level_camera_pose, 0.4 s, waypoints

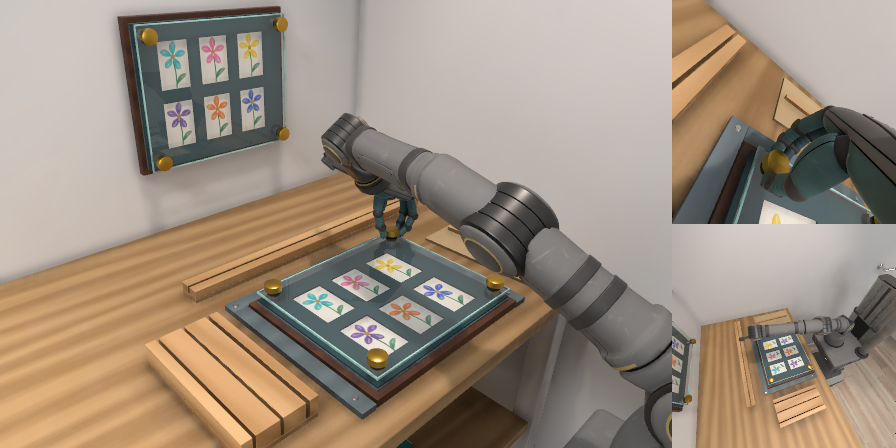R 111 460 882, 0 100 1, 89 0 46, 20, tips 12 23 104, 20 55 105, 6 55 104. Base. Camera 511, 1 45 89, 100 -2 0
R528615471500600501589500546020t500500500i500500500m500500500 B500500500

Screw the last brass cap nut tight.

R528615470500600500584500555005t501504500i500499500m500498500
